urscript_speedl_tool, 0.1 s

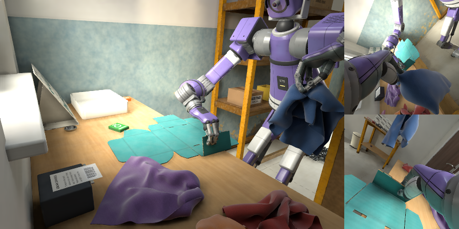R 160 364 753, 18 95 -25, 50 -31 -81, 0, tips 15 41 124, 18 53 125, 5 53 124, -13 53 121. L 396 137 624, -26 95 -16, 54 0 -84, 0, tips -2 -47 119, 20 -40 121, 9 -53 128, -13 -49 123. Base. Camera 1155, 1 33 94, 100 -2 0

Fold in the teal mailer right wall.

speedl(in_tool([0.000, 0.000, 0.000, 0.00, 0.00, 0.00]), a=5) # right
rq_move(255) # right
set_thumb([0.000, 0.000, 0.000]) # right
set_index([0.000, 0.000, 0.000]) # right
set_middle([0.000, 0.000, 0.000]) # right
set_ring([0.000, 0.000, 0.000]) # right
speedl(in_tool([0.000, 0.000, 0.000, 0.00, 0.00, 0.00]), a=5) # left
rq_move(255) # left
set_thumb([0.000, 0.000, 0.000]) # left
set_index([0.000, 0.000, 0.000]) # left
set_middle([0.000, 0.000, 0.000]) # left
set_ring([0.000, 0.000, 0.000]) # left
set_base([0.000, 0.000, 0.00])
